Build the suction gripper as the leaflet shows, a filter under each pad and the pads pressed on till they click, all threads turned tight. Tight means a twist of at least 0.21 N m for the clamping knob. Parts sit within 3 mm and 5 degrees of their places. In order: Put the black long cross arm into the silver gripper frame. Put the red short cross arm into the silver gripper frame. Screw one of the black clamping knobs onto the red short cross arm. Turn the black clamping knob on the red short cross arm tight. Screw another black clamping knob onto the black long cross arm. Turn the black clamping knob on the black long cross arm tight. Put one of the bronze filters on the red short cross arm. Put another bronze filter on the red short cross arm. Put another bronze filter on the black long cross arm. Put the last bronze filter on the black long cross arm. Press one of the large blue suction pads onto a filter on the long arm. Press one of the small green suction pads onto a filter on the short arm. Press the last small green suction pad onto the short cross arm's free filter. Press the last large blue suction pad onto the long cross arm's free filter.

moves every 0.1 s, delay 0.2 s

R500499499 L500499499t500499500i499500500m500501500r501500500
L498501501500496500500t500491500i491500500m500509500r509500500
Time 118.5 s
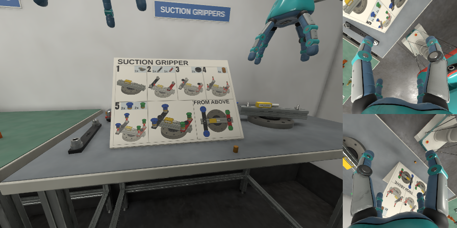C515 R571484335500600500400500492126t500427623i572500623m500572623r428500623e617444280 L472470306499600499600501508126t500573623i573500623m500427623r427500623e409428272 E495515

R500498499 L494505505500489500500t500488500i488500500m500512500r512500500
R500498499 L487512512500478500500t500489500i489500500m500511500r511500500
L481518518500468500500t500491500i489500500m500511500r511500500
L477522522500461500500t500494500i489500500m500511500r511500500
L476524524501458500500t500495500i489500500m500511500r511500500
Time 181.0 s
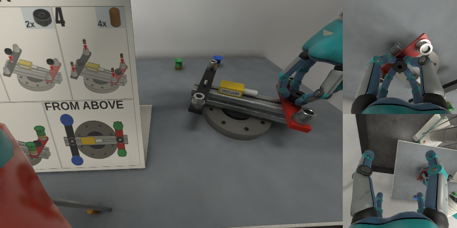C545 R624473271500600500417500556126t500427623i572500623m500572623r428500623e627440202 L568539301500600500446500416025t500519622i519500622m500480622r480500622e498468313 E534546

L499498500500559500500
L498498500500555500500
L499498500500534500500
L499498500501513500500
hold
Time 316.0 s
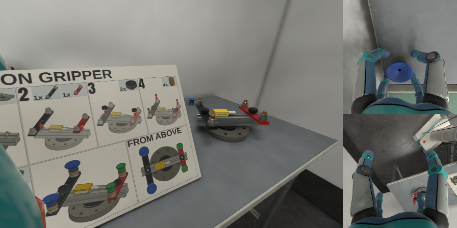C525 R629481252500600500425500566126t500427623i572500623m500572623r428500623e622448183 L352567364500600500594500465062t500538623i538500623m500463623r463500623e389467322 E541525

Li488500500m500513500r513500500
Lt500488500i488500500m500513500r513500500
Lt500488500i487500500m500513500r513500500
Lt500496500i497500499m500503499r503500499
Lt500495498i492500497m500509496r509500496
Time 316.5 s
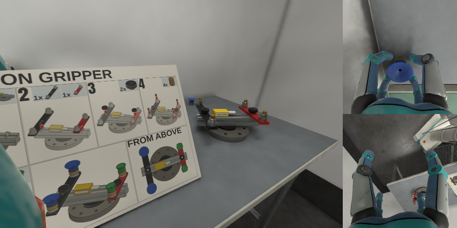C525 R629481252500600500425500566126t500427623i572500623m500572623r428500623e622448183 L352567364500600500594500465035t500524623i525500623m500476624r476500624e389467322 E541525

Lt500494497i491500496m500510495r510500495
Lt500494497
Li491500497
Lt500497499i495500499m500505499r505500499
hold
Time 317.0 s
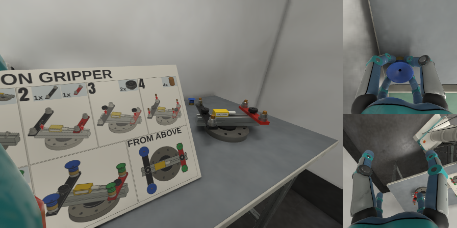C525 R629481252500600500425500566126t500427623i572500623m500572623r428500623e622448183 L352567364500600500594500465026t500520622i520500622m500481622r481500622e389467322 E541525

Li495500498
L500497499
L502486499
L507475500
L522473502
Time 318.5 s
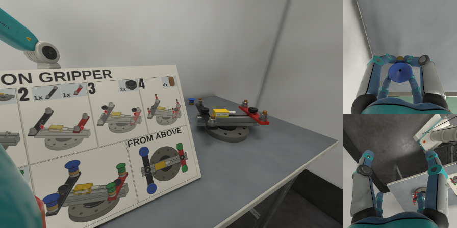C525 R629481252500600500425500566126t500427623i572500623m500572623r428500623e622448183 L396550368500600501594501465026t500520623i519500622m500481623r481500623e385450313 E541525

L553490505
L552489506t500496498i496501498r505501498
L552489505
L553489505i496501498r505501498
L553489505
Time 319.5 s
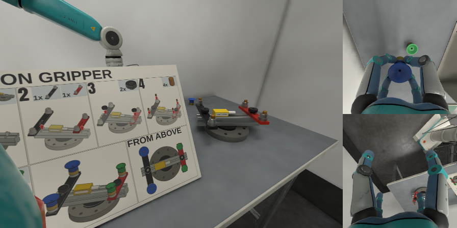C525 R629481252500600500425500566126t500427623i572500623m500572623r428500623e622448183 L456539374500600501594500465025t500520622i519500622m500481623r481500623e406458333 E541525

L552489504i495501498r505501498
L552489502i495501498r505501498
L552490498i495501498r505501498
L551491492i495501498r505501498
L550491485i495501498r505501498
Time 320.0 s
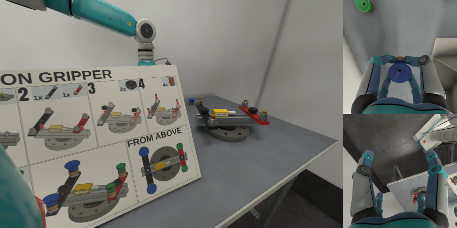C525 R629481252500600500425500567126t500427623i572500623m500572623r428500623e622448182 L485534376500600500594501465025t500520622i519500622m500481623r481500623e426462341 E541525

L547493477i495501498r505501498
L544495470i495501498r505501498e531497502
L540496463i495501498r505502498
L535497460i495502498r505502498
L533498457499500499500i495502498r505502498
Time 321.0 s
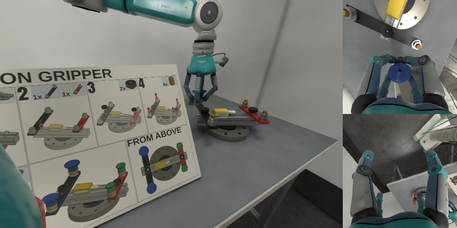C525 R629480252500600500425500566126t500427623i572500623m500572623r428500623e622448183 L528531342500600500594500465025t500519622i519500622m500481623r481500623e458463342 E541525

L503510495i496502498r505502498
L500503498i496502498r505502498
Li496502498r505502498
Li496502498r505502498
Li496502498r505502498
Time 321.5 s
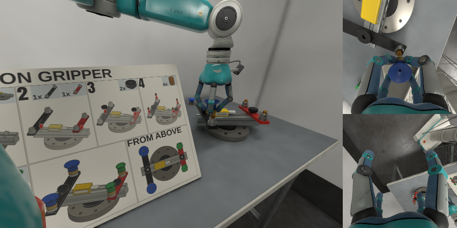C525 R629480252500600500425500566126t500427623i572500623m500572623r428500623e622448183 L532536336500600500594500465025t500520622i519500622m500481623r481500623e462465342 E541525

Li496502499r505502498
Li496502499r505502498
Li496502499r505502498
L500498500i495502498r505502498
L502499502501500498500i495502498r505502498
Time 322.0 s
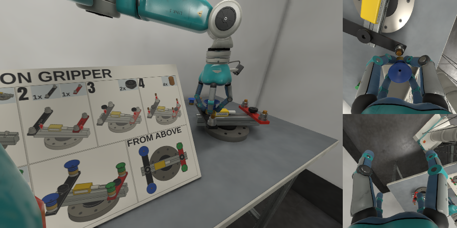C525 R629480252500600500425500566126t500427623i572500623m500572623r428500623e622448183 L532536336500600500594500465025t500520622i519500622m500481623r481500623e461465342 E541525

L504501503503500495500i495502498r505502498
L504504503504500493500i495502498r505502498
L503505501504500492500i495502498r505502498
L500506500504500492500i495502498r505502498
L498505499504500492500i495502498r505502498
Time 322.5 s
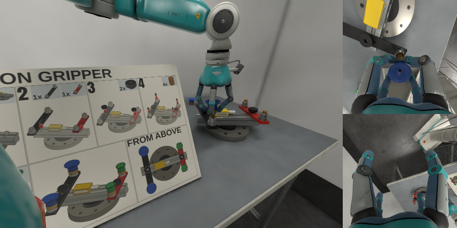C525 R629480252500600500425500566126t500427623i572500623m500572623r428500623e622448183 L534537338508600504593494465025t500520622i519500622m500481623r481500623e459466342 E541525

L498504498503500493500i495502498r505502498
L498504498502500495500i495502498r505502498
L499503499501500497500i495502498r505502498
L500501500i495502498m500504498r505502498
L501500500i495502498r505502498
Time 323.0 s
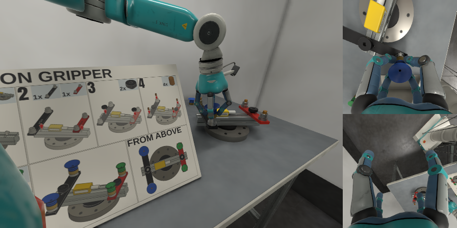C525 R629480252500600500425500566126t500427623i572500623m500572623r428500623e622448183 L534541338519598509592485464025t500520622i519500622m500481623r481500623e455468343 E541525

L502500500i495502498r505502498
L502500500499500502500i495502498r505502498
L502500501498500504500i496502498r504502498
L503501501497500508500t500496498i495502498m500505498r505502498
L503502501495500511500t500495498i494502498m500507498r506502498e521499496
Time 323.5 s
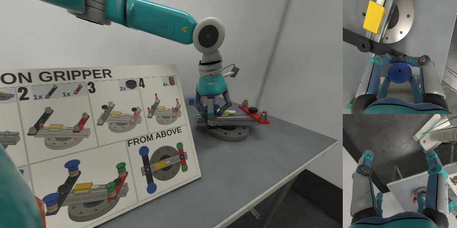C525 R629480252500600500425500566126t500427623i572500623m500572623r428500623e622448183 L535541338518598508592486464025t500519622i519500622m500481622r481500623e457468343 E541525

L502502501495500511500i493502497m500508497r508502497
L502503500495500510500t500495498i493502497r508502497
L500503500497500507500i493502497r508502497
Li494502497r507502497
Li494502497m499507497r507502497
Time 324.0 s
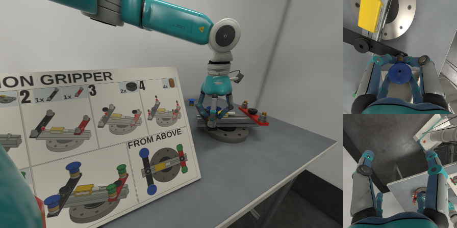C525 R629482252500600500425500566126t500427623i572500623m500572623r428500623e622448182 L536543338501600500594499465024t500518622i518500621m500481622r482500622e466470341 E541525

Li494502498m499507497r507502497
L499501499i494502498m499507497r507502498
L499496500i494502498r507502497
L499490500i494502498m499507498r507502498
L498485498t500496498i495502498m499505498r506502498
L495485496t500497499i496502499m499504499r504502499
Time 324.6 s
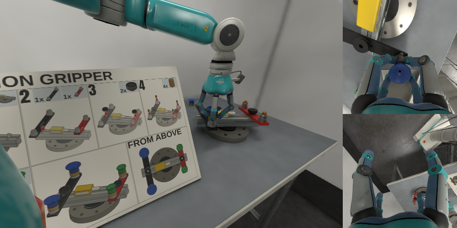C525 R629481252500600500425500567126t500427623i572500623m500572623r428500623e622448182 L535542338499600500594501465023t500519622i518500621m500482622r482500622e466469341 E541525

L492489495i496502499m499504499r504502499
L490493494i496502499m499504499r505502498
L493496496i496502498m499504498r505502498
Li496502498m499504498r505502498
Li496502498m499504498r505502498
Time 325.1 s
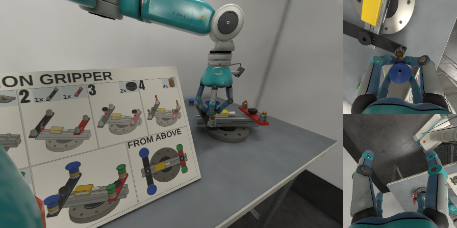C525 R629481252500600500425500566126t500427623i572500623m500572623r428500623e622448182 L532537336499600500594501465024t500519622i519500622m500481623r481500623e462466342 E541525

Li496502498m499504498r505502498
Li496502499m499504498r505502498
Li496502499m499505498r505502498
Li496502499m499505499r505502498
Li496502498m499505498r505502498
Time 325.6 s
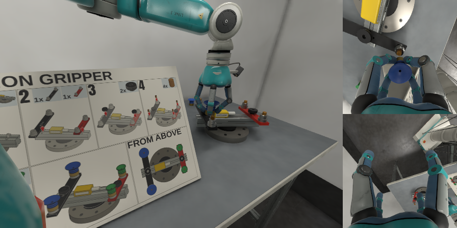C525 R629481252500600500425500566126t500427623i572500623m500572623r428500623e622448182 L532537336499600500594501465025t500519622i519500622m500481622r481500623e462466342 E541525

L500499499500500499500i496502498m499505498r505502498
L502500501501500496500i496502498m499505498r505502498
L503502503502500492500i496502498m499504498r505502498
L503504503503500491500i496502498m499504498r505502498
L503505502504500491500i496502498m499504498r505502498
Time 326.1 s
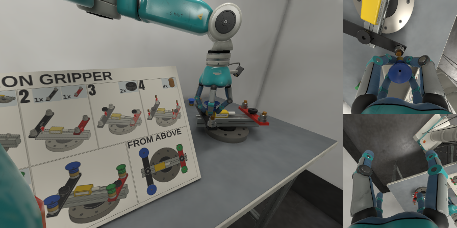C525 R629481252500600500425500566126t500427623i572500623m500572623r428500623e622448182 L533538337503600501594497465025t500519622i519500622m500481623r481500623e460466342 E541525

L501505500504500491500i496502499m499504499r505502498
L498505499504500492500i496502499m499505499r505502498
L497504498503500493500i496502499m499505499r505502498
L498503498502500495500i496502499m499505498r505502498
L499503498i496502499m499505498r505502498
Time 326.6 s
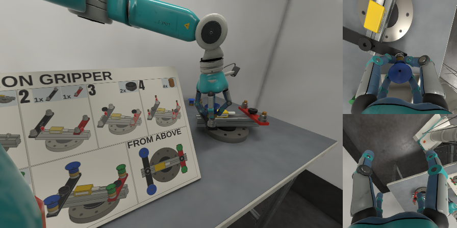C525 R629481252500600500425500566126t500427623i572500623m500572623r428500623e622448182 L534541338518598507592486464025t500519622i519500622m500481623r481500623e455468343 E541525

L500502499i496502498m499505498r505502498
L502501501i496502498m499505498r505502498
L502500501i495502498m499505498r505502498
L502499500500500501500i496502499m499505498r505502498
L502500500499500504500i495502498m499506497r506502497
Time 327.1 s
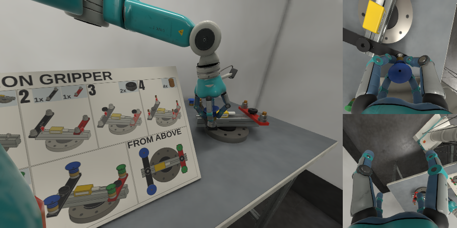C525 R629481252500600500425500566126t500427623i572500623m500572623r428500623e622448182 L534543338522597509592482464025t500519622i519500622m500481623r481500623e454469343 E541525

L503501501497500508500t500496498i494502498m499507497r507502497
L503502501495500511500t500495498i493502497m499508497r508502497
L503502501494500511500i493502497m499508497r508502497
L502503500495500510500i494502497m499508497r508502497
L501503500497500506500i494502498m499508497r508502497
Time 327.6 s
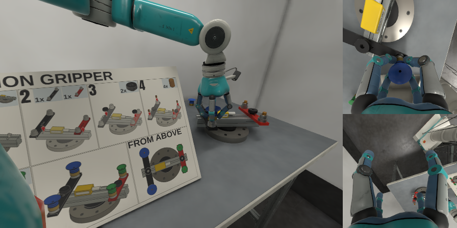C525 R629481252500600500425500566126t500427623i572500623m500572623r428500623e622448183 L535543338510599504593492465024t500519622i518500621m500481622r481500622e462470342 E541525

Li494502498m499508497r508502497
Li494502498m499508497r508502497
Li494502498m499508497r508502497
L499501499i494502498m499507497r508502497
L499496499i494502498m499507497r508502497
L499491499500500501500i494502497m499507497r507502497
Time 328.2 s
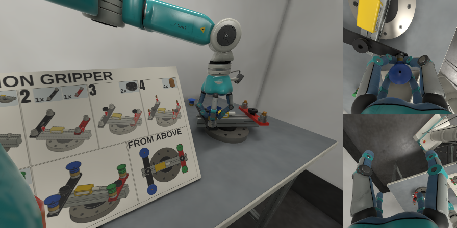C525 R629481252500600500425500567126t500427623i572500623m500572623r428500623e622448182 L536543338503600500594498465023t500518622i518500621m500481622r482500622e464470342 E541525

L498486499t500496498i495502498m499506498r506502498
L496484497t500497499i497502499m499504499r504502499
L492488495500500501500i497502499m499504499r504502499
L490493494500500502500i497502499m499504499r505502499
L493496496i497502499m499505498r505502498
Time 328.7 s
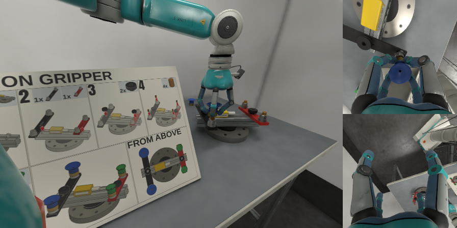C525 R629481252500600500425500567126t500427623i572500623m500572623r428500623e622448182 L534538338502600500594499465024t500519622i518500622m500481623r481500623e463467342 E541525

Li497502499m499505498r505502498
Li497502499m499505498r505502498
L499499499i496502499m499505498r505502498
Li496502498m499505498r505502498
Li496502498m499505498r505502498
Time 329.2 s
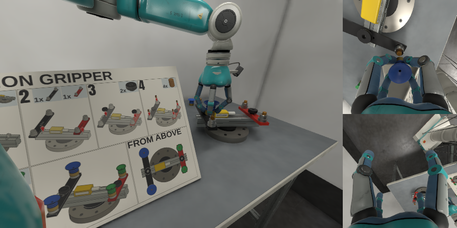C525 R629481252500600500425500566126t500427623i572500623m500572623r428500623e622448182 L532537337500600500594500465025t500519622i519500622m500481623r481500623e462466342 E541525

Li496502498m499505498r505502498
Li496502499m499505498r505502498
L500499500i496502499m499505498r505502498
L502500501502500496500i496502499m499505498r505502498
L504502502503500493500i496502498m499505498r505502498
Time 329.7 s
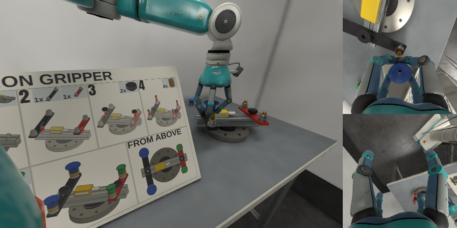C525 R629481252500600500425500566126t500427623i572500623m500572623r428500623e622448182 L532537336500600500594500465025t500519622i519500622m500481623r481500623e462466342 E541525

L504503503503500492500i496502498m499505498r505502498e493499501
L503504502504500491500i496502498m499505498r505502498
L501505500504500491500i496502498m498505498r505502498
L498505499504500492500i496502499m498505498r505502498
L497505498503500494500i496502499m498505498r505502498
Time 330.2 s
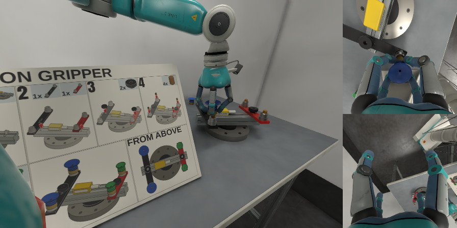C525 R629480252500600500425500567126t500427623i572500623m500572623r428500623e622447183 L534538338513599506593490465025t500519622i519500622m500481623r481500623e457465343 E541525

L498503498502500495500i496502499m498505498r505502498
L500502499i496502498m498505498r505502498
L500502499i496502498m498505498r505502498
L501501500i496502498m498505498r505502498
L501500501i496502498m498505498r505502498
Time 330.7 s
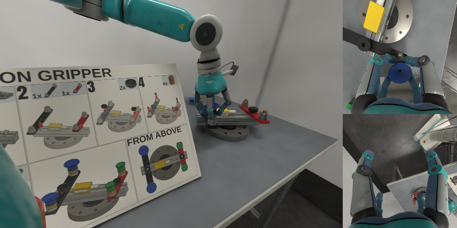C525 R629480252500600500425500566126t500427623i572500623m500572623r428500623e622447183 L534541338522597509592483464025t500519622i519500622m500481623r481500623e454466343 E541525

L502500500500500501500i496502499m498505498r505502498
L502500500499500504500i496502499m498505499r506502498
L502501501497500508500t500496498i496502498m498506497r507502497
L503502502495500511500i494502498m498507497r508502497
L503502501494500511500t500495498i494502498m498508497r509502497
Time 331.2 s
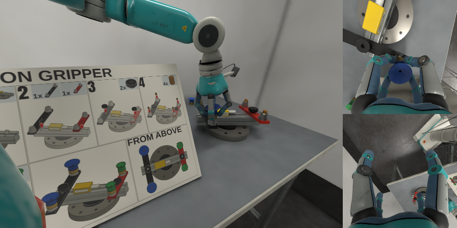C525 R629480252500600500425500566126t500427623i572500623m500572623r428500623e622447183 L535541338517598508592486464025t500519622i519500622m500481623r481500623e458467343 E541525

L502502501495500510500i494502498m498508497r508502497
L500503500497500507500i494502498m498508497r508502497
Li494502498m498507497r508502497
Li494502498m498508497r508502497
L499502500i494502498m498507498r508502497
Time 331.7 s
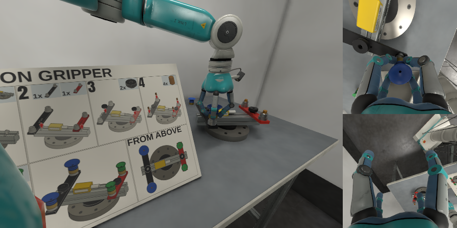C525 R629480252500600500425500566126t500427623i572500623m500572623r428500623e622447183 L536541338502600500594498465024t500518622i518500621m500481622r481500623e465468341 E541525

L499501500i494502498m498507498r508502497
L499496500i495502498m498507498r508502497
L499490500i495502498m498507497r508502497
L497486499t500496498i496502498m498506497r507502497
L495485497t500497499i497502499m498504498r505502498
L492488495500500501500i497502499m498504499r505502498
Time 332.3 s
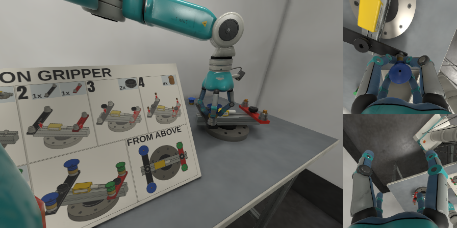C525 R629480252500600500425500567126t500427623i572500623m500572623r428500623e622447183 L536540338501600500594499465024t500518622i518500622m500481623r482500623e465467341 E541525

L491492494i497502499m498504499r505501498
L493496495500500501500i497502499m498504499r505501498
Li497501499m498505498r505501498
Li497501499m498505498r505501498
Li497501499m498505498r505501498
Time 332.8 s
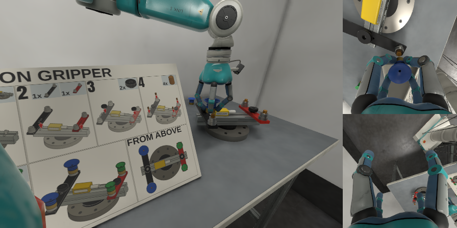C525 R629480252500600500425500566126t500427623i572500623m500572623r428500623e622447183 L532535336500600500594500465025t500519622i519500622m500481623r482500623e462464342 E541525

Li496501498m498505498r505501498
Li496501498m498506498r506501498
Li496501498m498506498r506501498
Li496501498m498506497r506501497
L500499500i496501498m498506497r506501497
L502501501502500497500i496501498m498505497r506501497
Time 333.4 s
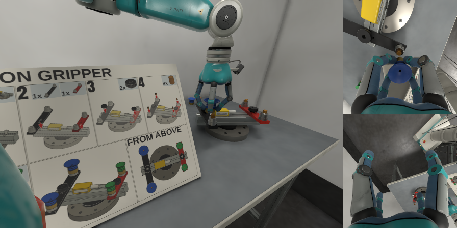C525 R629480252500600500425500566126t500427623i572500623m500572623r428500623e622447183 L532535336500600500594500465025t500519622i519500622m500481623r481500623e462464342 E541525

L504502503503500493500i496501499m498505498r506501498
L504504503504500491500i496501499m498504499r505501498
L503505501504500491500i497501499m498504499r505501498
L500505500504500491500i496501498m498505498r506501498
L498505499504500492500i496501498m498505498r506501498
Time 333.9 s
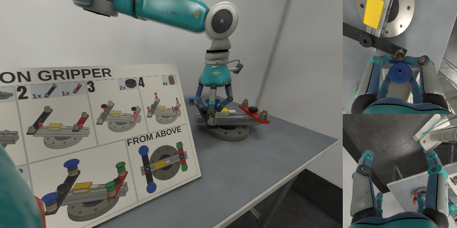C525 R629480252500600500425500566126t500427623i572500623m500572623r428500623e622447183 L534537338508600504593494465025t500519622i519500622m500481622r481500623e460465342 E541525

L498505498503500493500i496501498m498505498r505501498
L499503498502500495500i497501499m498505498r506501498
L499502499i497501499m498505498r506501498
L499502500i497501499m498505498r506501498
L501501501i496501499m498505498r506501498
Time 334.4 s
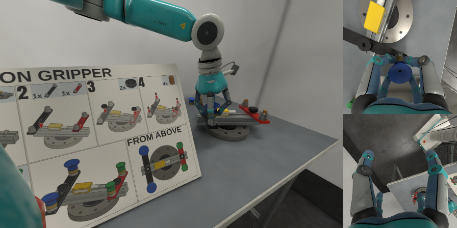C525 R629480252500600500425500566126t500427623i572500623m500572623r428500623e622447183 L534540337521597510592483464025t500519622i519500622m500481623r481500623e454467343 E541525

L502500500i496501498m498505498r506501497
L502499500500500501500i496501498m498505498r506501497
L502500501498500503500i496501498m498506498r506501497
L503501501496500508500t500496498i495501498m498507497r507501497
L503501501495500511500t500495498i494501498m498508497r508501497
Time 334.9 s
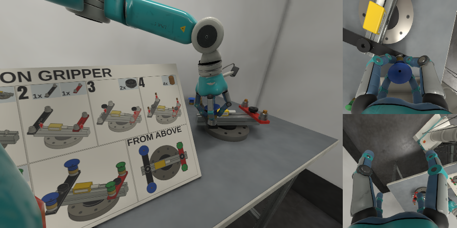C525 R629480252500600500425500566126t500427623i572500623m500572623r428500623e622447183 L535541338520598509592484464025t500519622i519500622m500481623r481500622e456467343 E541525

L502502501495500512500i494501498m498508497r509501497
L502503500495500510500i494501498m498508497r509501497
L501503500497500506500i494501498m498508497r508501497
Li494501498m498508497r508501497
Li494501498m498508497r507501498
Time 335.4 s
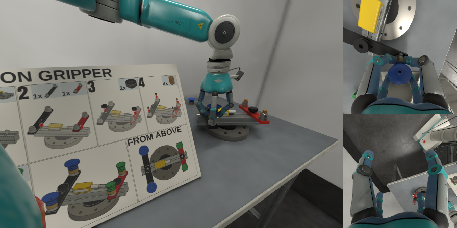C525 R629480252500600500425500566126t500427623i572500623m500572623r428500623e622447183 L536542338503600501594498465023t500518622i518500621m500481622r482500622e465468341 E541525

Li494501498m498508497r508501497
L499501499i494501498m498508497r508501497
L499496499i494501498m498508497r508501497
L499490499i494501498m498508497r508501497
L498485499t500497498i496501498m498506498r506501498e498490500
L495484497500500501500t500498499i497501499m498505499r505501499e498489500
